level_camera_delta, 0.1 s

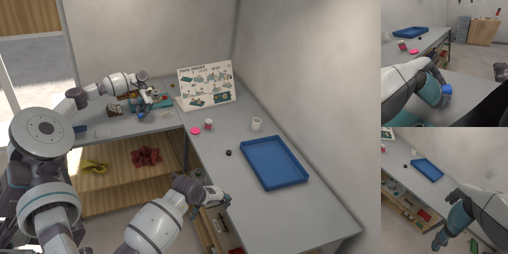R 116 1073 731, 0 100 0, 88 0 48, 119, tips 21 -14 152, 30 130 154, 6 130 155. L -274 1343 1647, -31 87 -38, -80 -3 60, 15, tips 21 -32 153, 24 -80 154, 9 -55 79. Base. Camera 1387, 3 66 75, 100 -4 0

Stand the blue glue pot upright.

R500500500t500500500 L498500499515497491486t502484496i502515496m500500500 B500500500
